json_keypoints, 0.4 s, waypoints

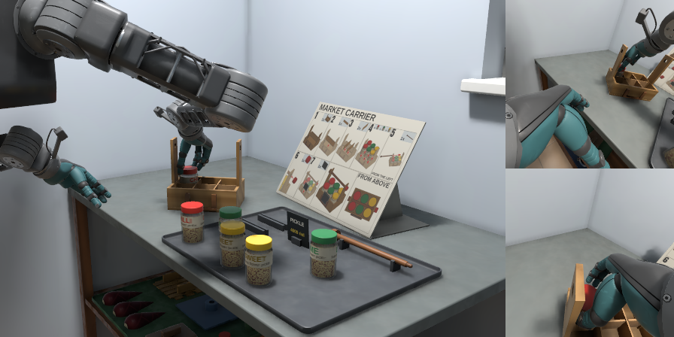R 506 -63 96, -3 31 -95, 99 12 1, 58, tips 16 10 124, 24 83 125, 6 83 126, -10 40 65. L 193 -81 84, 40 -56 -72, -71 -69 15, 96, tips 15 12 123, 21 -106 124, 4 -106 125, -13 -107 122. Base. Camera -543 -1120 474, 76 60 -25, 62 -78 0
{"right": {"points": [510.0, -99.9, 210.2, 467.9, -67.2, 96.0, 544.9, -57.9, 96.6], "thumb": [15.5, 10.3, 124.5], "index": [24.0, 82.7, 125.3], "middle": [6.4, 82.9, 125.6], "ring": [-10.0, 40.3, 65.3]}, "left": {"points": [144.5, -13.8, 171.2, 151.6, -121.4, 92.8, 233.5, -41.1, 75.7], "thumb": [15.0, 12.0, 123.1], "index": [21.1, -105.7, 124.2], "middle": [4.0, -106.2, 125.3], "ring": [-12.6, -106.9, 121.5]}, "base": [0.0, 0.0, 0.000]}

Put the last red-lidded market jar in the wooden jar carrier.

{"right": {"points": [478.4, -149.2, 249.5, 428.5, -115.1, 138.8, 503.7, -96.2, 137.9], "thumb": [15.6, 10.4, 124.5], "index": [24.0, 83.0, 125.3], "ring": [-10.0, 40.3, 64.8]}, "left": {"points": [144.9, -13.8, 171.2, 151.6, -121.2, 92.5, 233.6, -40.9, 75.4]}, "base": [-0.2, 0.0, 0.000]}
